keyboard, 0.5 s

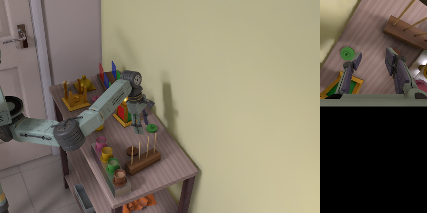R 16 1183 1264, 26 96 -14, -46 -1 -89, 60. Base. Camera 1288, 5 64 76, 100 -8 0

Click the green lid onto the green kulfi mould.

> d39 f35 w79 i7 q3 j14
